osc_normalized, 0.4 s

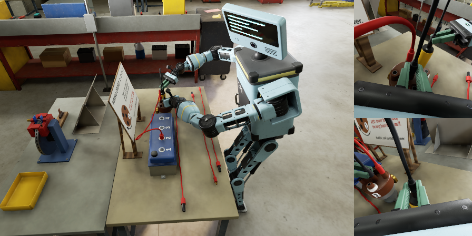R 582 -371 168, 70 57 -43, 64 -77 1, 16. L 563 -202 169, 45 -79 -42, -87 -50 0, 16. Base. Camera 524 1100 1083, -3 -77 -64, -100 5 -1

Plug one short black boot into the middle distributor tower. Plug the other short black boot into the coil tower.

[0.000, -0.005, 0.000, 0.001, 0.004, 0.003, 0.44, 0.002, -0.002, 0.000, 0.000, 0.000, 0.000, 0.52, 0.000, 0.000, 0.000]
